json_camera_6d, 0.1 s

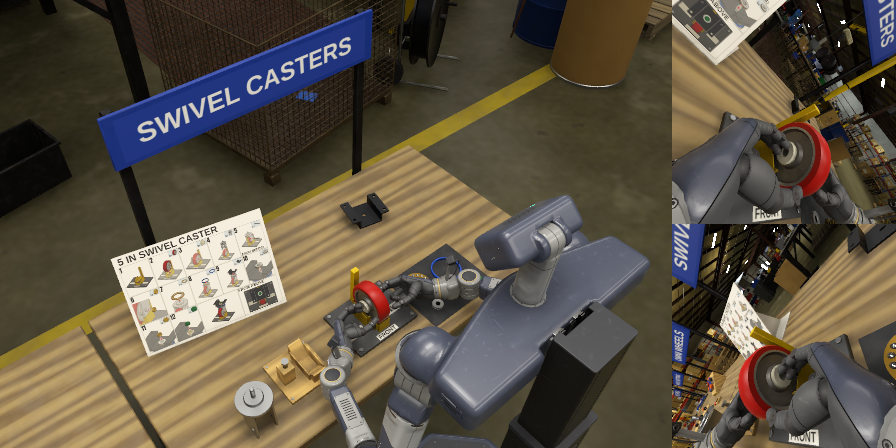R 149 214 1720, -78 47 -42, -61 -40 68, 49, tips 15 15 124, 24 79 126, 7 78 125, -10 40 66, -22 39 60. L 83 252 1684, 78 -44 45, 62 40 -68, 52, tips 15 -13 124, 24 -80 125, 6 -80 125, -10 -40 66, -21 -39 59. Base. Camera 1472, -1 -70 -72
{"right": {"position": [0.149, 0.214, 1.720], "rotation": [-0.158, -0.785, -0.598, -0.612, -0.398, 0.684], "gripper": 0.049, "thumb": [0.015, 0.015, 0.124], "index": [0.024, 0.079, 0.126], "middle": [0.007, 0.078, 0.125], "ring": [-0.010, 0.040, 0.066], "little": [-0.022, 0.039, 0.060]}, "left": {"position": [0.083, 0.252, 1.684], "rotation": [-0.122, -0.806, -0.579, 0.617, 0.396, -0.680], "gripper": 0.052, "thumb": [0.015, -0.013, 0.124], "index": [0.024, -0.080, 0.125], "middle": [0.006, -0.080, 0.125], "ring": [-0.010, -0.040, 0.066], "little": [-0.021, -0.039, 0.059]}, "base": [0.000, 0.000, 0.000]}

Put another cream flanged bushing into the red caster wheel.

{"right": {"position": [0.147, 0.215, 1.721], "rotation": [-0.160, -0.785, -0.598, -0.613, -0.396, 0.683], "gripper": 0.049, "thumb": [0.015, 0.015, 0.124], "index": [0.024, 0.078, 0.125], "middle": [0.007, 0.078, 0.125], "ring": [-0.010, 0.040, 0.066], "little": [-0.021, 0.039, 0.060]}, "left": {"position": [0.089, 0.250, 1.686], "rotation": [-0.123, -0.806, -0.579, 0.615, 0.396, -0.682], "gripper": 0.053, "thumb": [0.016, -0.013, 0.124], "index": [0.024, -0.080, 0.125], "middle": [0.006, -0.081, 0.125], "ring": [-0.010, -0.041, 0.065], "little": [-0.021, -0.040, 0.059]}, "base": [0.000, 0.000, 0.000]}
